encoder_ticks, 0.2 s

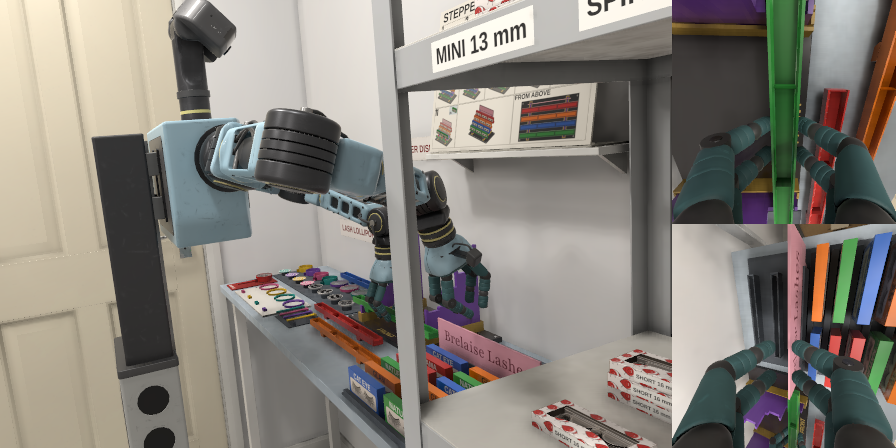R joints 67 95 -86 127 -114 56 40, 417 -375 157, 38 1 -93, -93 0 -38, 16, tips 19 -16 131, 19 16 131, -19 16 131, -19 -16 131. L joints 73 2 -101 72 -103 75 -106, 436 -56 53, -2 1 -100, -100 -1 2, 20, tips 19 19 130, 19 -18 131, -19 -18 131, -19 18 131. Torso joints 784. Base. Camera -145 -1118 451, 39 91 -14, 91 -41 -9
2814,3132,1073,3498,751,2688,2501,16,19,-16,131,19,16,131,-19,16,131,-19,-16,131,2877,2067,903,2868,881,2903,842,20,19,19,130,19,-18,131,-19,-18,131,-19,18,131,784,0,0,2048

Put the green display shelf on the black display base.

2814,3131,1073,3497,751,2688,2501,16,19,-16,131,19,16,131,-19,17,131,-19,-17,131,2873,2062,900,2859,879,2900,839,6,19,8,126,19,1,123,-19,1,123,-19,0,123,784,0,0,2048
